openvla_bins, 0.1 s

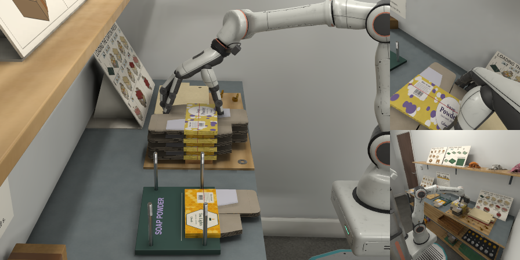R -8 -63 1646, -2 95 32, -100 -2 0, 136, tips 21 -17 174, 30 146 178, 5 147 177, -18 145 173, -39 141 149. Base. Camera 759, 1 -91 -42

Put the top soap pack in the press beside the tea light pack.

128 123 126 128 128 128 238 128 128 128 128 128 128 128 128 128 128 128 128 128 128 128 128 128 128
